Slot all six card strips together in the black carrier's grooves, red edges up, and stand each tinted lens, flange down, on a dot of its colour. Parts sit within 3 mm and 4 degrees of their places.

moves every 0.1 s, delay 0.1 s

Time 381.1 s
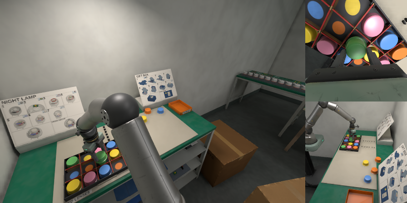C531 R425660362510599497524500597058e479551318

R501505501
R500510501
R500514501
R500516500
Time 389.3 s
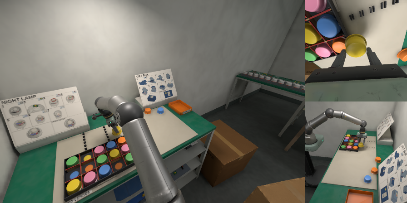C531 R434656407524597506475500597058e477571339

R466501461499514500500
R466500461499515500500
R466500461500515500500
R466500461500514500500
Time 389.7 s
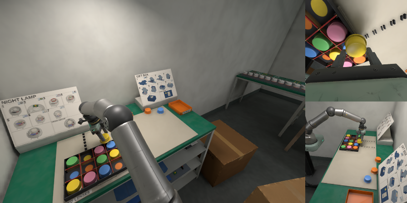C531 R419656389525597501497500600058e469570332

R466500462500514500500
R468501464500514500500
R473506469500513500500
R479509476499510500500
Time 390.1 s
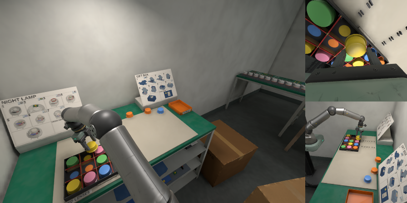C531 R405657374525597496519499598058e461572327

R486509484499506500500
R492506490
R496503495
hold
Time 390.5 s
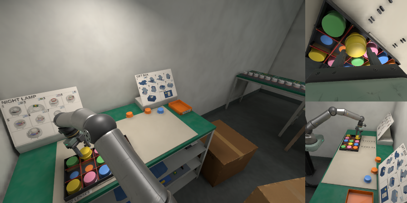C531 R401660369524597494524500597058e458574325

hold
hold
R500504501
R500509501
R500514500
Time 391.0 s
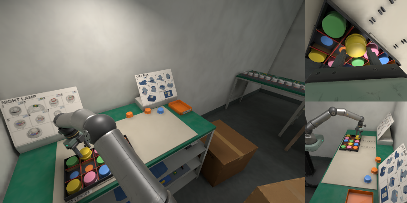C531 R401662369524597494524500597058e457575326

R500517500
R500515500
R501511500
R500507500
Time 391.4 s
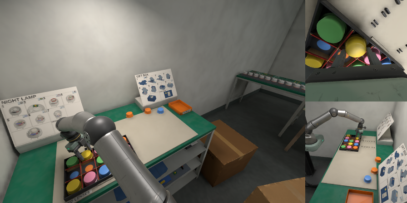C531 R401668369524597494524500597058e456577327

R500504500
hold
hold
R500500500500500501510
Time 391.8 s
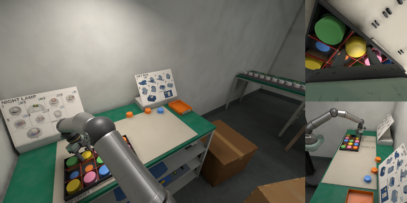C531 R401669369524597494524500597058e456577327

R500500500500500501505
hold
hold
R500497500
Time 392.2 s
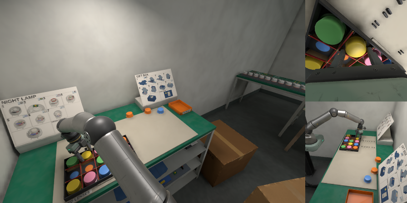C531 R401669369524597494524500597063e457577327

R500492500
R501486502501497499500
R503481506501491497500
R506483514502486496500
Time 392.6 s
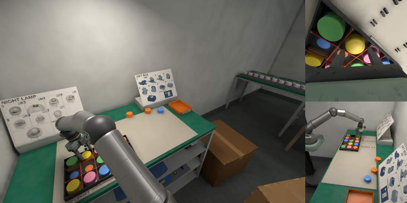C531 R401664370526597497517499598063e457575326

R510490524503483496500
R513496531503482496517
R515499536503482496500
R516500538503482496500
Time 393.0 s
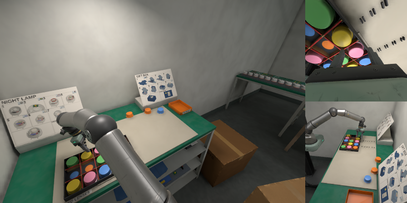C531 R407661383531595508490494599080e458576328

R516500538503482496500
R516501538503482495500
R516500538503482495500
R516500538503482496500
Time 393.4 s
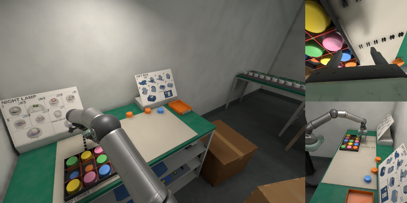C531 R413661398533592520466492594080e460578331

R516500538503482496500
R515500538503482496500
R516500538503481496500
R516500538503481496500
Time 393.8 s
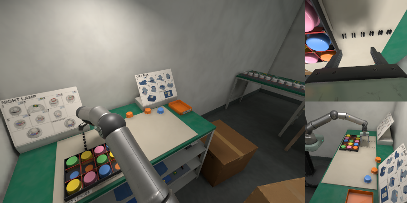C531 R420661415532589533440492580080e463581336

R515500538503482496500
R516500538504482496500
R517500538504482496500
R516500538503482496500
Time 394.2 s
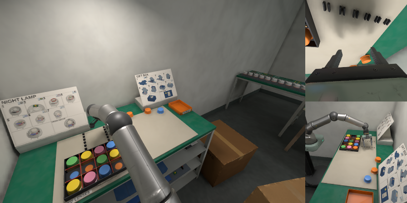C531 R427661432526585545420493559080e468582341

R516500538503482496500
R516499538503482496500
R516500538503482496500
R515500539503482496500
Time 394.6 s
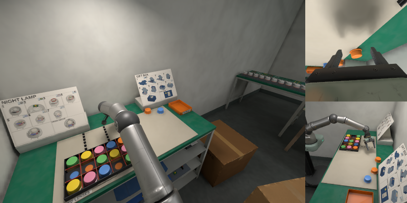C531 R434661449517582555406497534080e475585347

R515500538503481496500
R515500537503481496500
R515500537503482496500
R514502533503483497500
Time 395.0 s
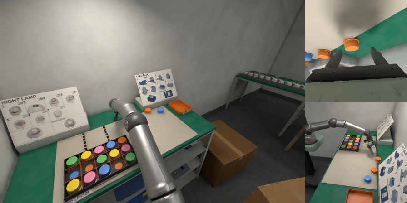C531 R442661468505578562400504503080e484596356

R512506527503486497500
R508506520502490498500
R504506513501495499500
R503503507
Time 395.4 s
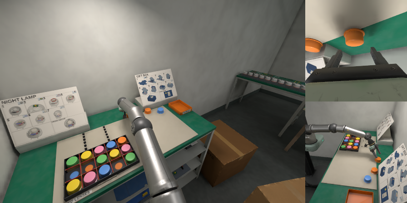C531 R446663478497577564401507488080e488607359

hold
R500501500
hold
R500500500
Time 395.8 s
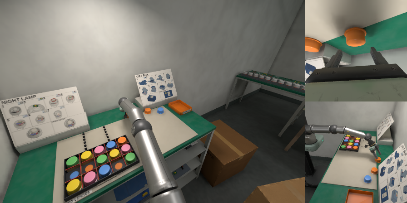C531 R446664478497576564401507488080e487608360

R500503500
R500509501
R500513502
R499514503
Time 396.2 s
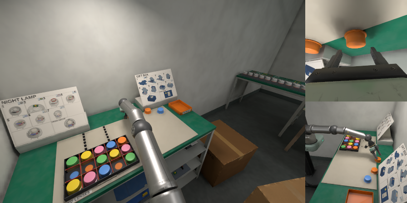C531 R447667479497577564401507488080e487611360

R500511502
R500507501
hold
hold
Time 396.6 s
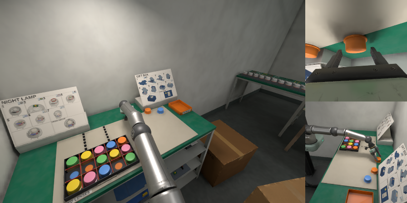C531 R446671479497576564401507488080e486615360

R500500500500500500473
hold
hold
hold
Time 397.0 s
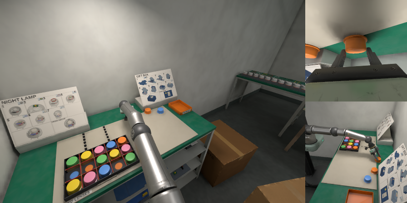C531 R446671479497576564401507488058e486615360

hold
R500500500500500500492
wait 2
R500493500
R500485500
R500474498500504500500
R499469494501509500500
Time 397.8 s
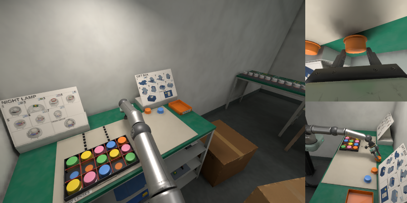C531 R446666479498576564401507488058e486613360

R495473483501514499500
R492483472501517499500
R490492464502518499500e486461484
R489497458502519499500
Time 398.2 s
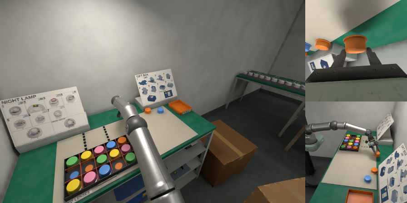C531 R443656468515575565401508514058e481595354

R488500455501519499500
R488500454501519499500
R488500455501520499500
R487500455501520499500
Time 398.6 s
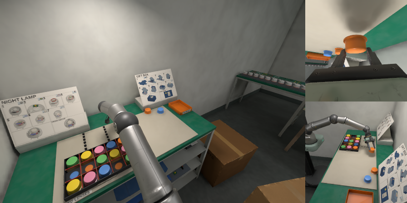C531 R439655450532573561408508539058e473587347

R486501454501519499500
R486501454501519499500
R486501454501519499500
R487501454501519499500
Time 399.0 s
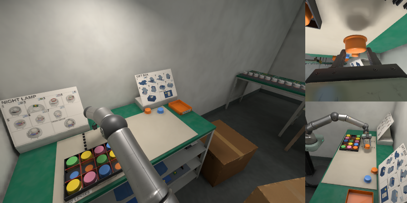C531 R432655428551571549426507566058e462584337

R487501454501519499500
R486502454501519499500
R486502454501520499500
R486500454501520499500
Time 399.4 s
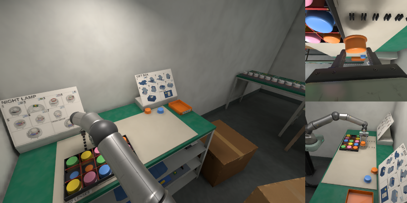C531 R427655407564569534448506585058e454587331

R486501454501519499500
R486501454501519499500
R486501454501519499500
R486501454501519500500
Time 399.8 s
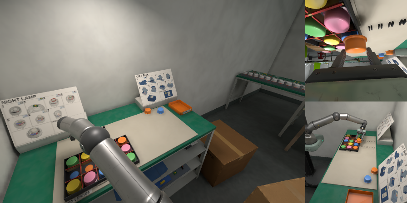C531 R421655387573567516475504597058e448590326

R486501454501519500500
R486500455501519499500
R486501456501519499500
R487502458501518499500
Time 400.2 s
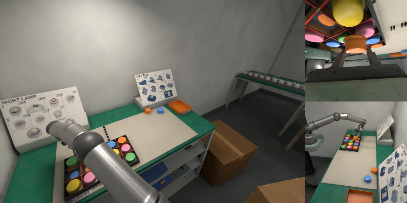C531 R415655367575566496504502600058e444592322

R489505464501516500500
R491509471501513500500
R494509481500508500500
R496506489500503500500
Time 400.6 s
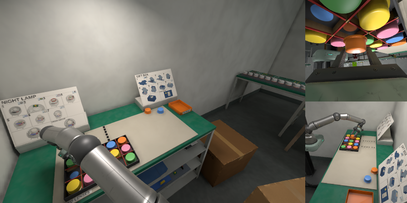C531 R411658354573566483523500597058e442593320

R499503495500501500500
hold
hold
hold
R500504500
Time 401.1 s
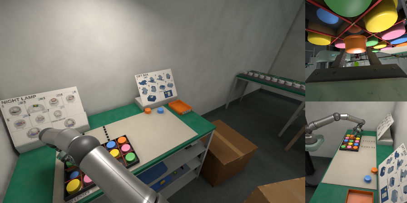C531 R410659352573566482524500597058e442593320

R500509500
R500514500
R500517500
R500516500
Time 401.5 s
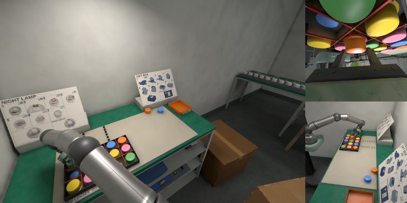C531 R410664352573566482524500597058e441596320

R500512501
R500506501
R500503500
hold
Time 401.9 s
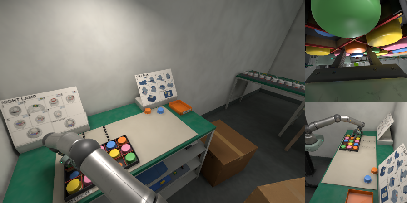C531 R410668353573566482524500597058e441598321

hold
hold
R500500500500500500510
R500500500500500500505
hold
